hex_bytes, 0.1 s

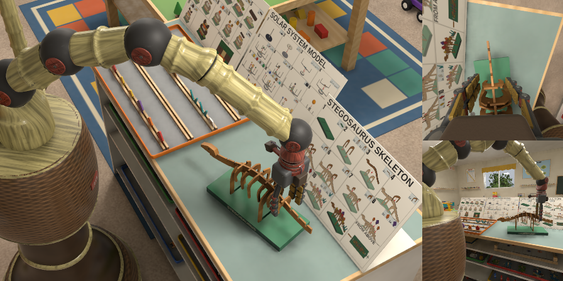R 194 1340 989, 0 100 1, -78 0 -63, 66. Camera 1466, -1 74 67, 100 1 0

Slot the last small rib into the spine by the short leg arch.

8007FD7CC800800800804
